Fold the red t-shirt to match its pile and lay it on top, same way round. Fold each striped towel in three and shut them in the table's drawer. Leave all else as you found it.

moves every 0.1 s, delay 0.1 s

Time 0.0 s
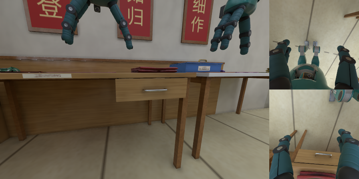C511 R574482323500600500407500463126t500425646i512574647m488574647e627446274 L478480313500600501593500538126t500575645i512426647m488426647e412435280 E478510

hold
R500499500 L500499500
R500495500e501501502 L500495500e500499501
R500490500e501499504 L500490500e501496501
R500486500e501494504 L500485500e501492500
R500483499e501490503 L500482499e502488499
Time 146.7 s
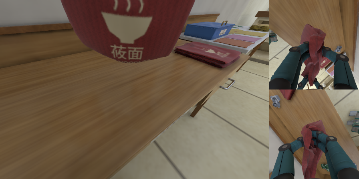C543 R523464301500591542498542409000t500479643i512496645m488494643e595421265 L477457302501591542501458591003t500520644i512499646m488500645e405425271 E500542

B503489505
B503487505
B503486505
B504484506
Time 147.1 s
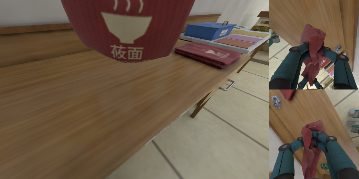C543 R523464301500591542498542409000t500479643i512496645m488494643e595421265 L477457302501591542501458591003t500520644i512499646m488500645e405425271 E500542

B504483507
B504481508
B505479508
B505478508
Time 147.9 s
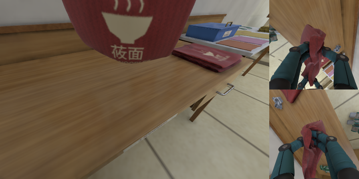C543 R523464301500591542498542409000t500479643i512496645m488494643e595421265 L477457302501591542501458591003t500520644i512499646m488500645e405425271 E500542

B507472511
B507471512
L500500500 B507469513
B507468513
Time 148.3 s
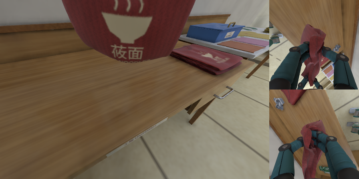C543 R523464301500591542498542409000t500479643i512496645m488494643e595421265 L477457302501591542501458591003t500520644i512499646m488500645e405425271 E500542

B508467513
B508466513
B508465513
B509465514
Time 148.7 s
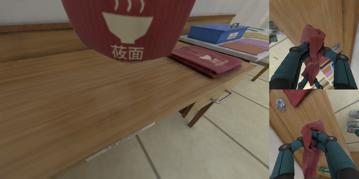C543 R523464301500591542498542409000t500479643i512496645m488494643e595421265 L477457302501591542501458591003t500520644i512499646m488500645e405425271 E500542

B509464514
B509462515
B509462515
B509461515
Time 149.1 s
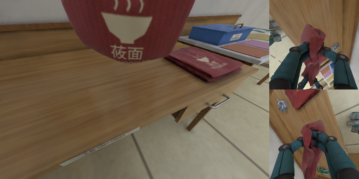C543 R523464301500591542498542409000t500479643i512496645m488494643e595421265 L477457302501591542501458591003t500520644i512499646m488500645e405425271 E500542

B509461515
B510460516
B510460516
B510460516
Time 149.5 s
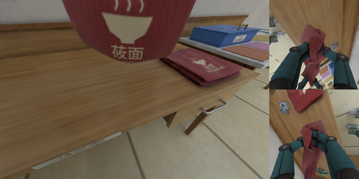C543 R523464301500591542498542409000t500479643i512496645m488494643e595421265 L477457302501591542501458591003t500520644i512499646m488500645e405425271 E500542

B509460515
B509459516
B510458516
B510458516
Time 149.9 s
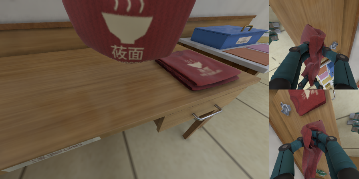C543 R523464301500591542498542409000t500479643i512496645m488494643e595421265 L477457302501591542501458591003t500520644i512499646m488500645e405425271 E500542

B510458516
R500500500 B510458517
B510459516
B510459516
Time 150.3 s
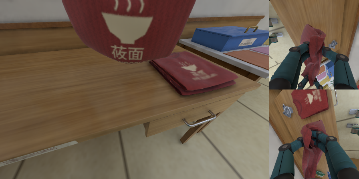C543 R523464301500591542498542409000t500479643i512496645m488494643e595421265 L477457302501591542501458591003t500520644i512499646m488500645e405425271 E500542

B510459516
B510459516
B510459516
B510460516
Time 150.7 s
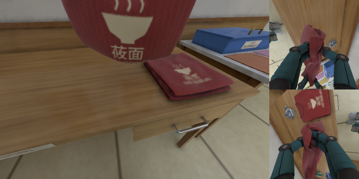C543 R523464300500591542498542409000t500479643i512496645m488494643e595421265 L477457302501591542501458591003t500520644i512499646m488500645e405425271 E500542

B510461516
B509461515
B509461515
B509462515
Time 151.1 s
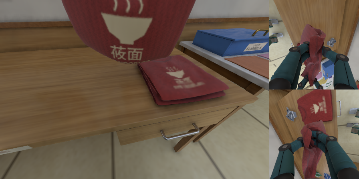C543 R523464301500591542498542409000t500480643i512496645m488494643e595421265 L477457302501591542501458591003t500520644i512499646m488500645e405425271 E500542

B509464515
B509464514
B508465514
B508465513
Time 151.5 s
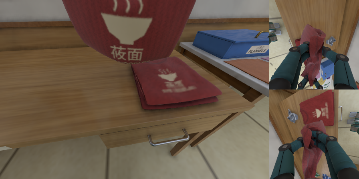C543 R523464301500591542498542409000t500480643i512496645m488494643e595421265 L477457302501591542501458591003t500520644i512499646m488500645e405425271 E500542

B508466513
B508467513
B507468513
B507470512
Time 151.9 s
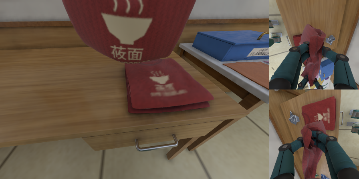C543 R523464300500591542498542409000t500480643i512496645m488494643e595421265 L477457302501591542501458591003t500520644i512499646m488500645e405425271 E500542

B507471511
B507472511
B506473511
B506474510
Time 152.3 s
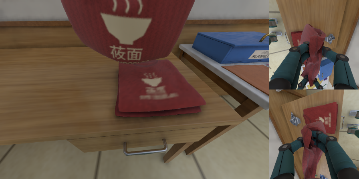C543 R523464300500591542498542409000t500480643i512496645m488494643e595421265 L477457302501591542501458591003t500520644i512499646m488500645e405425271 E500542

B506475509
B505477509
B505479509
B505480508
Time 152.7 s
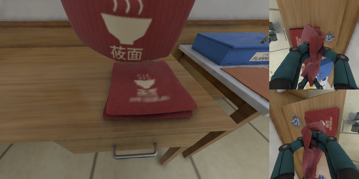C543 R523464300500591542498542409000t500480643i512496645m488494643e595421265 L477457302500591542501458591003t500520644i512499646m488500645e405425271 E500542

B504481507
B504483507
B504484506
B503486505
